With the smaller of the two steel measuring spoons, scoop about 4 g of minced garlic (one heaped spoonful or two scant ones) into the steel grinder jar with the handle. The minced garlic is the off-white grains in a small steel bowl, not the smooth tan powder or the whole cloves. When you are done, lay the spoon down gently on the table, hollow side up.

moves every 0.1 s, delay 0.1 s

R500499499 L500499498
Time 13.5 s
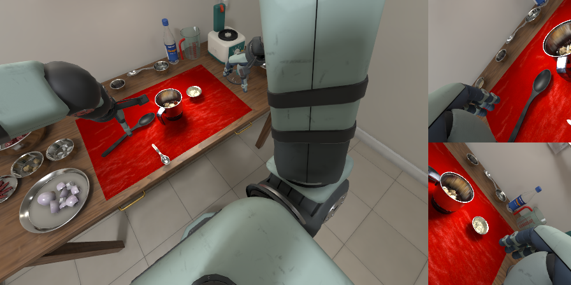C559 R521590363501600499441501581081t513490603i518589604m503590605r489590602e520503293 L436593325500600501559500419080t513510603i518411604m503411605r489410602e426517249

Rm500499500
Ri498500500m500484499r500491501
R500499498i496500500m500463488r500464495 L500500499
Ri496500500m501453468r502446473
Ri497500500m502464463r502456456
Rm502483472r502479460
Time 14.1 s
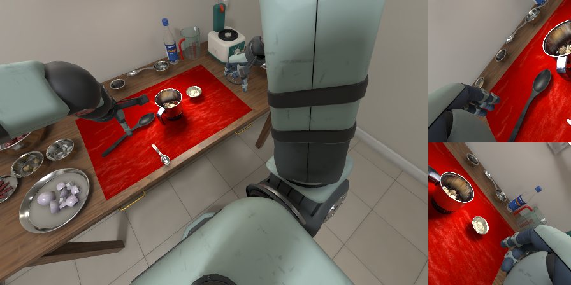C559 R521590362501600499441501581065t513490603i514589604m504546585r490544588e520503293 L436593325500600501559500419080t513510603i518411604m503411605r489410602e426517249

hold
Rm500498494
Rm500500496r500500497
R497501498500498500500t500503501i500497501
R493504496500496500500t500507501i500493501
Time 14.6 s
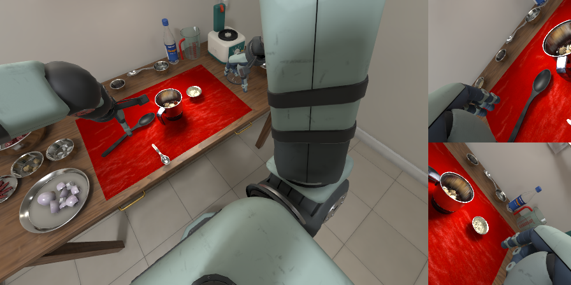C559 R521590362501600499441501581061t513489603i513589604m505536563r491533556e520503293 L436593325500600501559500419080t513510603i518411604m503411605r489410602e426517249

R486509493501492500500t500509499i500490498
R478514489501487501500t500511494i500490493
R472518486500484501500t500511489i500491489
R469521485500482501500t500511488i500491489
R468521485500481501500t500510491i500491493
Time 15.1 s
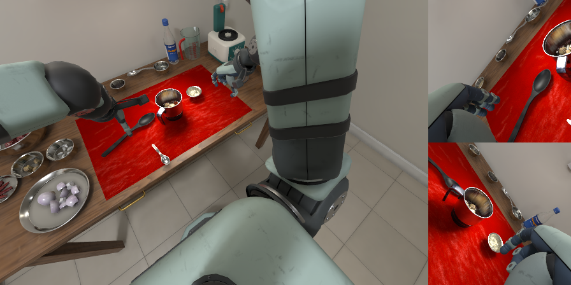C559 R511597358500600499425500566037t513505597i513573597m505537562r491533555e519505296 L436593325500600501559500419080t513510603i518411604m503411605r489410602e426517249

R468521485500481501500t501510496i501490497
R468521486501481501500t501510498i501490499
R468521486501481501500t501505500i501495500
R468521485500481501500i500496500
R468521485500481501500
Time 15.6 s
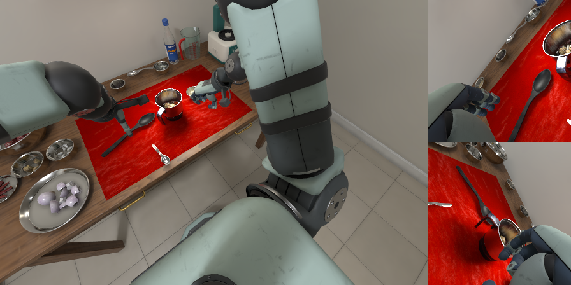C559 R492610350498600499405499532018t514518591i514560592m505537562r491533555e513512305 L436593325500600501559500419080t513510603i518411604m503411605r489410602e426517249

R468521485501481501500e482519512
R468521485501481501500t500502500
R468521486500481501500t500503498i501495498m500500499r500500499
R468521486500481501500t500500499i500500499m499500500r500501500
R468521485501481501500t500500499i500499499m500499500
